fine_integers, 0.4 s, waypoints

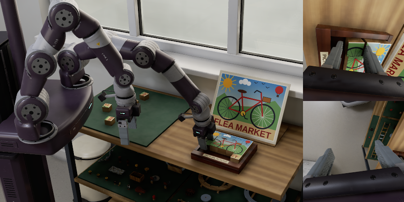R 342 -75 251, 0 0 -100, 0 100 0, 94. L 586 197 53, 10 27 -96, 35 89 29, 48. Base. Camera 739 -1333 1085, -21 85 -48, 98 21 -6
34214,-7488,25098,1,-31398,15,9400,58558,19740,5340,5722,30115,4473,4804,0,0,0

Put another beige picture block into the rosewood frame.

34244,-7402,25092,1,-31408,14,9400,59039,20885,5430,5704,30092,4472,4804,36,-13,-2
